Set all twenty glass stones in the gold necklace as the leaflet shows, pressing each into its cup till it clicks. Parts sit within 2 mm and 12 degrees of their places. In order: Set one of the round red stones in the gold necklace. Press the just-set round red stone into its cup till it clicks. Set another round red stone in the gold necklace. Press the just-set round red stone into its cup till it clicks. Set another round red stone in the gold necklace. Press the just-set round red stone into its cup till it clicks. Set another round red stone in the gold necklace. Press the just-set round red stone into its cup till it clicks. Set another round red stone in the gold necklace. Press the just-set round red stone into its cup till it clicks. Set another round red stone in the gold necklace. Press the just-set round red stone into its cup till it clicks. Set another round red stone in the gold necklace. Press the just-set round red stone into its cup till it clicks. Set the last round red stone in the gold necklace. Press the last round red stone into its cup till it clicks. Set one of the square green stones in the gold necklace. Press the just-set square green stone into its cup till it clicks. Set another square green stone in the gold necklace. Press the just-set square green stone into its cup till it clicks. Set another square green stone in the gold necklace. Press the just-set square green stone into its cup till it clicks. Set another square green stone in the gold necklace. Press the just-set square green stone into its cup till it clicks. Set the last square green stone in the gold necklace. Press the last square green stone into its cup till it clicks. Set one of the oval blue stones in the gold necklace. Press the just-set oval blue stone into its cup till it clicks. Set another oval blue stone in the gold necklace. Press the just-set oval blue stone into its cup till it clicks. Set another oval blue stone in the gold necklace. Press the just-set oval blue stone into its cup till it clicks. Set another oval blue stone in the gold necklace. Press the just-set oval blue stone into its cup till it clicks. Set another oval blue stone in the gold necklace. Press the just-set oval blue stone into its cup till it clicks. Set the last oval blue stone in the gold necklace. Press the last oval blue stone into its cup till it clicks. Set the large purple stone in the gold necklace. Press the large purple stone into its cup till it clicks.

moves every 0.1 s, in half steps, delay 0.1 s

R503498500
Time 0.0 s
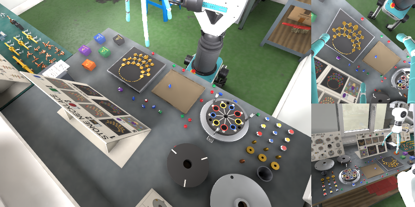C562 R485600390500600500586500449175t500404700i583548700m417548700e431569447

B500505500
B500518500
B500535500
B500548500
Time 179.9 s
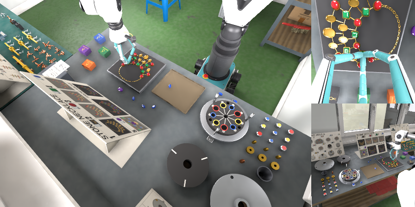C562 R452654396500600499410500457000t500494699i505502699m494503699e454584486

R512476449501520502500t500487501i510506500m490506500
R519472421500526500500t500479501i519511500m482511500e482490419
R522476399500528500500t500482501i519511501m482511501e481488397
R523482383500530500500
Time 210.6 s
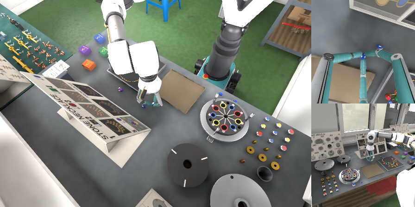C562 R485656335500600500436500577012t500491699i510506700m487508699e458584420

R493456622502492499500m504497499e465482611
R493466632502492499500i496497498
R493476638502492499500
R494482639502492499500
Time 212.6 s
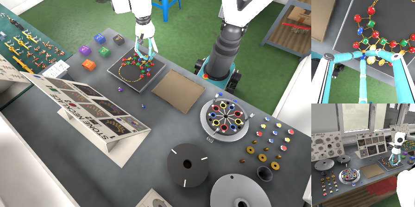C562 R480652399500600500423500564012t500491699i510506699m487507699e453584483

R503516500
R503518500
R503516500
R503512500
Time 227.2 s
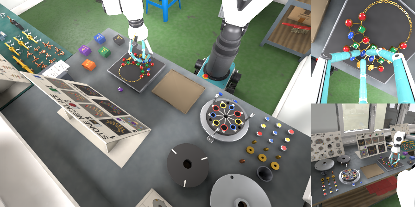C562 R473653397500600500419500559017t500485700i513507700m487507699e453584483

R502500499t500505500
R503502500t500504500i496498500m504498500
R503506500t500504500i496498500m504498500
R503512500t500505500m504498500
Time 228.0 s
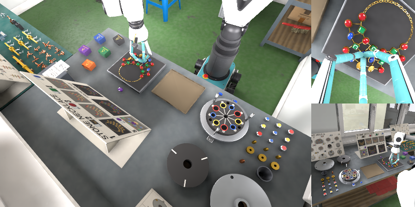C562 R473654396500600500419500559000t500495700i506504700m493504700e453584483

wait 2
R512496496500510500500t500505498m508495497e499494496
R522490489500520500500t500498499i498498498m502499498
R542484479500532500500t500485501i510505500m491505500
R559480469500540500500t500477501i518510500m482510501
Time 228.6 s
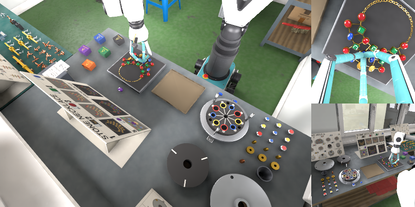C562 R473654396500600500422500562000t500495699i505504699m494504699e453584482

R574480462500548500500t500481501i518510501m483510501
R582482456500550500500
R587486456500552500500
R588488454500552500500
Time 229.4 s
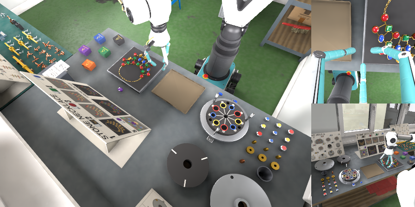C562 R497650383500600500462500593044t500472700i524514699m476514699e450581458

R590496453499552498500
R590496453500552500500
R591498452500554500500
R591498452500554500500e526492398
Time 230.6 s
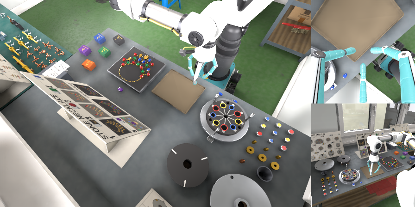C562 R538650361499600500545500589044t500472700i524514699m476514699e464579409

R590508453500552500500
R590512453500552500500e563500423
R584514455500550500500
R576518458497550500500
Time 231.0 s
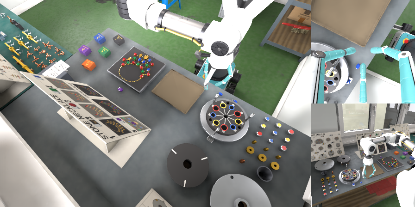C562 R552652354500600501568500573044t500472700i524514699m476514699e474579395

R561522467497544500500
R543522478497538500500
R526518488500526500500
R514508495500514500500
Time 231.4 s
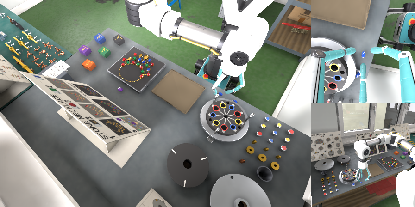C562 R562655348500600500584500554044t500472700i524514699m476514699e483580387

hold
hold
hold
R502512503t500503500i497499500m502499500
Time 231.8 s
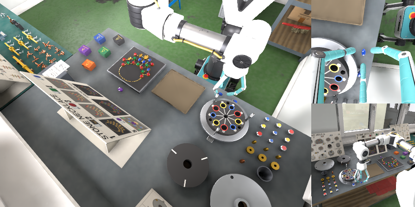C562 R563657347500600500587500549044t500472700i524514699m476514699e484581386

R501524504t500506500i496498500m504498500
R501530504i496498500
R500528503t500506500i496497500m504498500
Rt500506500i496498500m503498500
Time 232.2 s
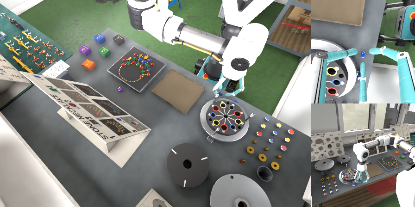C562 R563660348500600500587500549034t500478700i520512699m479512699e484582386

Rt500506500i496498500m503498500
Rt500506500i496498500m503498500
Rt500506500i496498500m503498500
Rt500506500i496498500m503498500
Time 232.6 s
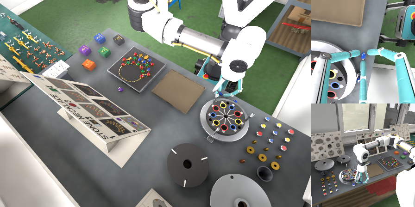C562 R563662348500600500587500549021t500486700i515509699m483510699e483583386

R503498500t500506500i496497500m503498500
Rt500506500i496497500m503498500
Rt500501500i500499500m504498500
Rt500504498i496498498m503498499
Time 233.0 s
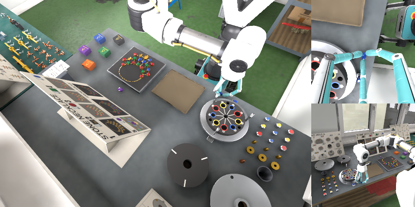C562 R563662348500600500587500549013t500492700i512507700m486508699e483583386

Rt500507497i492495497m506496498
Rt500506498i493496498m505497498
Rt500504499i494496498
Ri495497498m504498498
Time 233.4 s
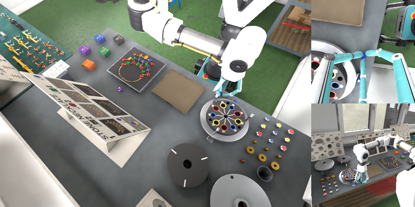C562 R563662348500600500587500549012t500493699i511507700m486508699e484583386

R503490500
R501482502500498500500
R496470505500490500500
R487462512500480500500
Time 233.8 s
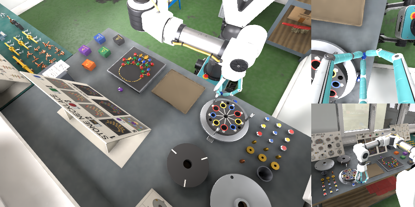C562 R563660348500600500587500549012t500492700i511507699m486508699e484583386

R466458525500470500500
R441456539500462500500t500503499
R421458554500456500500i496497499
R407462562500452500500
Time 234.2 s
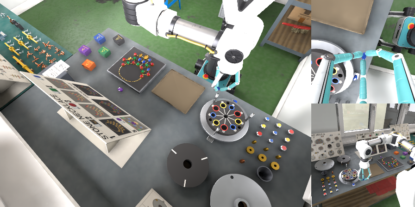C562 R557654351500600500578500562012t500492700i511507699m486508699e479580390

R401470568500450500500m504498499
R398476571501450502500e420494614
R396480572501450502500e426494622
R396482572501450502500
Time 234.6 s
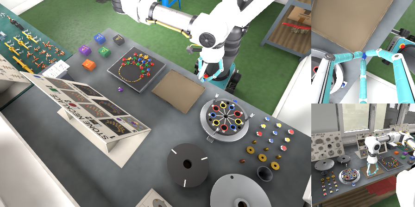C562 R541650362500600499559500581012t500492700i512507700m486508699e466579405

R395484570501450502500
R394488571501450502500
R394490571501450502500
R395492573501450502500
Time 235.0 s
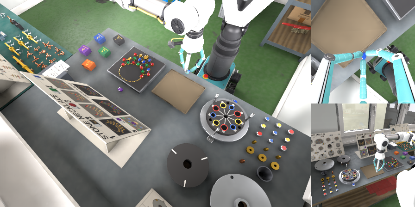C562 R524648372500600499535500594012t500492700i512507700m486508699e456578426

R395494573501450502500
R395496573501450502500e478510655
R395496573501450502500e488506656
R394498571501450502500
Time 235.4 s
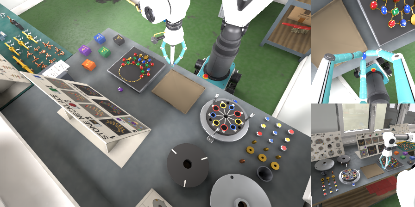C562 R507647384500600500508500600012t500492700i512507700m486508699e450580449

R395498570501450502500
R395502570500450500500
R395504570500450500500i495496498m504499499
R396506572501450502500
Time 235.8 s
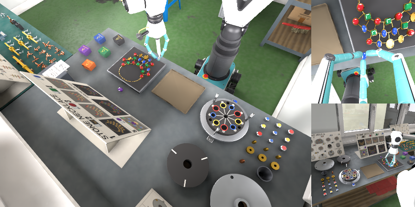C562 R490647394500600500482500598012t500492700i512507700m486508699e451581471

R400510570501450502500
R408512564501452502500
R427518552501456502500
R446518538500464503500
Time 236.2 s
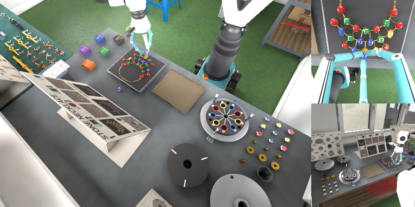C562 R474649405501600500457500590012t500492700i512507700m487509699e455583490

R469514523500476503500
Ri495498498m503497499
R498502504500494500500
hold
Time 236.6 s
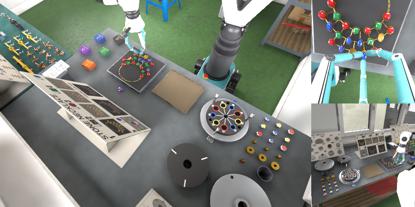C562 R468652409500600500445500584012t500492700i512507700m486508699e457584497

hold
hold
R502506499500498500500
R502516499500496500500
R502522499i495497498m505499499
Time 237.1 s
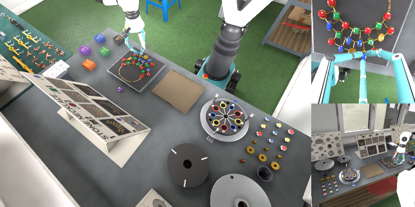C562 R468652409500600500444500583012t500492700i511508699m486508699e457584497

R502520499
R503514500
R503506500
hold
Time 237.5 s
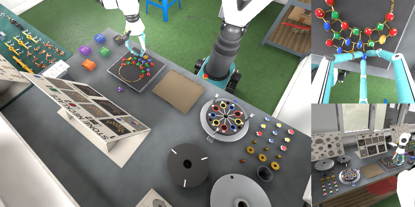C562 R468656408500600500443500582012t500492700i511507699m486509699e457584497

hold
Rt500502499i497497499m503498499
Rt500501500i499499500m501499500
Rt500499500i500501500m499500500
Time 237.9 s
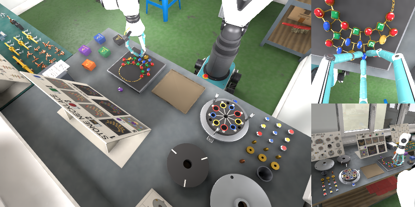C562 R468656408500600500443500582012t500492700i511507699m486509699e457584497

Rt500499500i501501500m499501500
Rt500498500i502501500m498502500
Rt500498500i502501500
Rt500497500
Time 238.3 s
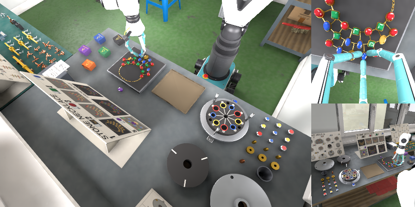C562 R468656408500600500443500582016t500491700i513508700m485510699e457584497

Rt500495500i499499500m501499500
R503496500m502498500
R503488500m503497500
R501478502
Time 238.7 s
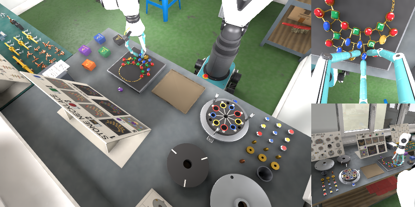C562 R468656408500600500443500582019t500485700i513508700m485509700e457584497

R501476504
R499480506
hold
R501492502
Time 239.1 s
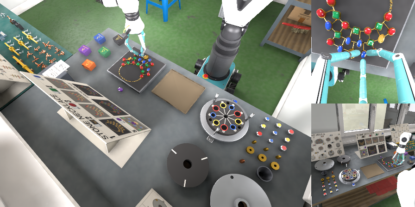C562 R468653409500600500443500582018t500485700i513508700m487508700e458584497

hold
hold
hold
R503498500t500504500i498498500m503499500
Rt500506500i496497500m505498500
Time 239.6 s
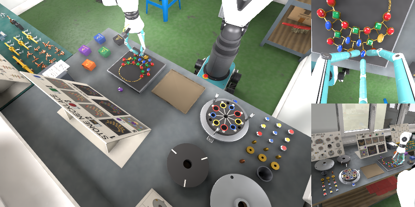C562 R468653409500600500443500582018t500485700i513508700m487508700e458584497

R503500500t500506500i496497500m504497500
R503502500t500506500i495497500m504497500
R503508500t500506500i495497500m504497500
R503512500t500505500i495497500m505498500
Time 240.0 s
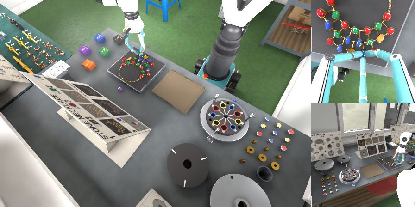C562 R468653409500600500443500582005t500492700i508505700m492505700e458584497

Ri495497500m505497500
R501506502t500508497i491495496m509495496
Rt500508496i490494495m510494496
hold
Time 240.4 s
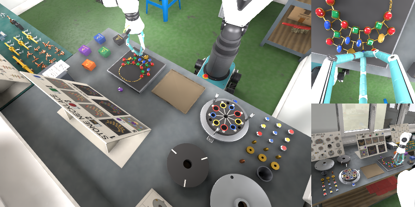C562 R468654409500600500443500582000t500495700i506504701m494504700e458584497

Rm509495496
hold
R503502498
R512492493t500501499i496497498m504498498
R525480484500504500500t500491500i505502499m495503500
R554468465500506500500t500484501i511506500m489506501
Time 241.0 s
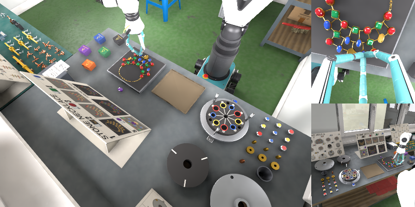C562 R468654409500600500443500582000t500496699i506504700m494504699e458584497

R580462450500508500500t500486501i512506501m489506501e474490432
R604466435500508500500e468486404
R617470426500508500500
R624476423500508500500
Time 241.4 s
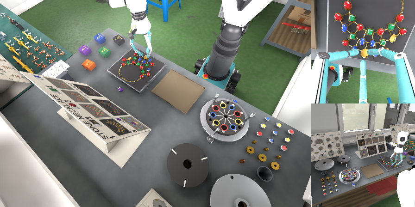C562 R478650403500600500446500584027t500480700i517510700m483510700e454583488

R628480420500508500500
R630486421500510500500
R629488419500510500500
R629492419500510500500e508486337
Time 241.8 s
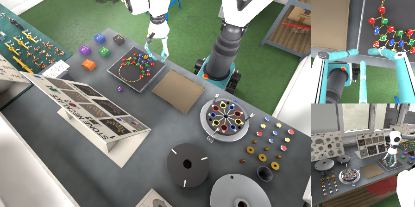C562 R497646390500600500450500587028t500480700i518510700m483510700e450581464

R629494419500508500500e520484336
R630496421499508498500
R632496419499508498500
R631498418499510498500
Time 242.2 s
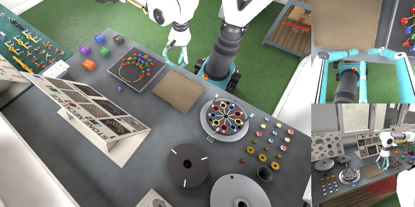C562 R517646378499600501454499589028t500480700i518510700m483510700e453578437

R631500418499510498500
R629502419500510500500e574494358
R629504419498510501500e581494365
R630506421498510501500e590494373
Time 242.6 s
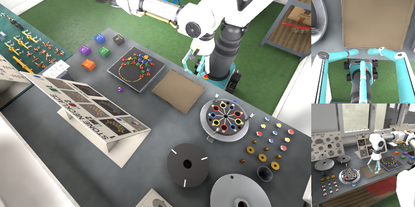C562 R537646365500600501459499591028t500480700i518510700m483510700e463577411

R630510421497508500500e595500382
R629512419499508498500
R628516420499508498500
R621522425499510498500
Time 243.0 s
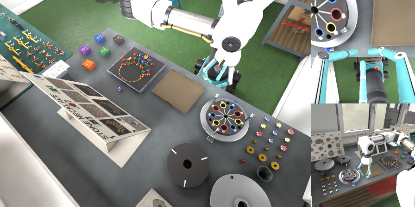C562 R557647352500600501464499593028t500480700i518510700m483510700e478576391

R612528432497510500500
R588532447497508500500
R563534461497506500500
R536526478
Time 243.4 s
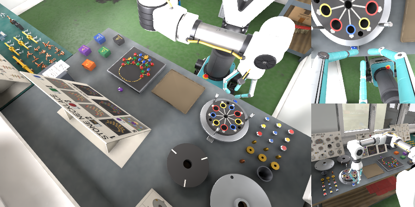C562 R575651341500600501468499595028t500480700i518510700m483510700e495578378

hold
R508504497
hold
hold
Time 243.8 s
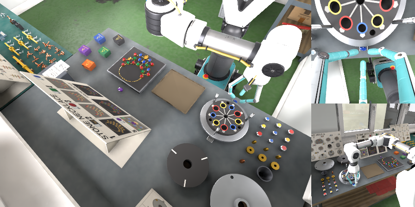C562 R579655338500600500470500595028t500480700i518510700m483510700e499580375

R503510500
R500522500500502500500
R500528500
R499526498
R499518498
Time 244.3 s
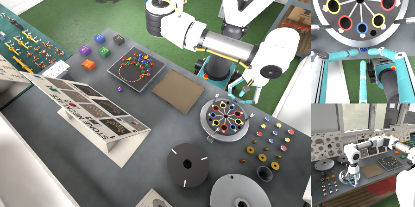C562 R579658338500600500470500595028t500480700i518510700m483510700e498582375

hold
hold
R502500499
hold
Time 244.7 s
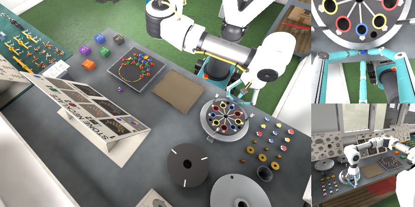C562 R579660337500600500471500596028t500480700i518510700m483510700e498583375

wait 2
Rt500503500i497498500m503498500
Rt500505500i495497500m505497500
Rt500505500i495497500
Rt500505500i495497500m505497500
